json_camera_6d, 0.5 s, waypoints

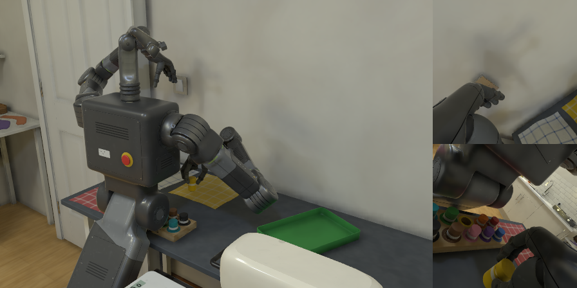R -93 141 1657, -27 92 29, -95 -20 -26, 26, tips 15 25 124, 24 64 125, 6 68 125, -10 43 56, -22 42 51. L -219 -263 1820, 0 94 35, -62 27 -73, 96, tips 15 12 123, 21 -106 124, 4 -106 125, -13 -107 122, -28 -104 102. Base. Camera 831, 0 -94 -35
{"right": {"position": [-0.093, 0.141, 1.657], "rotation": [0.182, 0.346, -0.920, -0.945, -0.196, -0.261], "gripper": 0.026, "thumb": [0.015, 0.025, 0.124], "index": [0.024, 0.064, 0.125], "middle": [0.006, 0.068, 0.125], "ring": [-0.010, 0.043, 0.056], "little": [-0.022, 0.042, 0.051]}, "left": {"position": [-0.219, -0.263, 1.820], "rotation": [0.783, 0.215, -0.583, -0.621, 0.272, -0.735], "gripper": 0.096, "thumb": [0.015, 0.012, 0.123], "index": [0.021, -0.106, 0.124], "middle": [0.004, -0.106, 0.125], "ring": [-0.013, -0.107, 0.122], "little": [-0.028, -0.104, 0.102]}, "base": [0.000, 0.000, 0.000]}

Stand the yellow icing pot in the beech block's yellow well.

{"right": {"position": [-0.151, 0.133, 1.674], "rotation": [0.441, 0.308, -0.843, -0.864, -0.107, -0.491], "gripper": 0.010, "thumb": [0.015, 0.039, 0.121], "index": [0.023, 0.059, 0.124], "middle": [0.006, 0.061, 0.123], "ring": [-0.011, 0.044, 0.055], "little": [-0.021, 0.042, 0.051]}, "left": {"position": [-0.219, -0.263, 1.821], "rotation": [0.783, 0.214, -0.584, -0.622, 0.272, -0.735], "gripper": 0.096, "thumb": [0.015, 0.012, 0.123], "index": [0.021, -0.106, 0.124], "middle": [0.004, -0.106, 0.125], "ring": [-0.013, -0.107, 0.122], "little": [-0.028, -0.104, 0.102]}, "base": [0.000, 0.000, 0.000]}
